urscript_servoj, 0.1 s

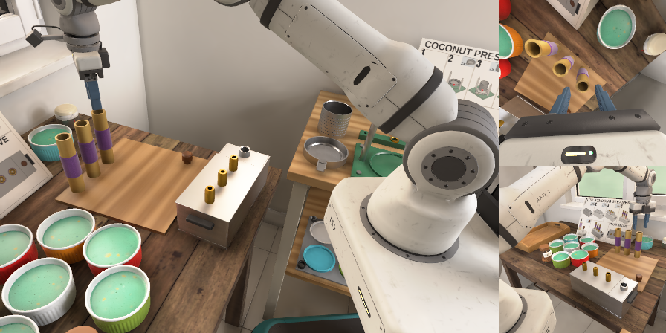R joints 33 58 54 0 68 -56, 661 -396 154, 1 0 -100, 37 -93 0, 48. Torso joints 534. Base. Camera 418 365 561, -15 -77 -62, -99 11 9
servoj([0.5840, 1.0187, 0.9368, 0.0038, 1.1783, -0.9694])
rq_move(144)
set_torso([0.534])
set_base([0.000, 0.000, 0.0000])

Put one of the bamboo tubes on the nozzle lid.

servoj([0.5854, 1.0300, 0.9467, 0.0038, 1.1569, -0.9703])
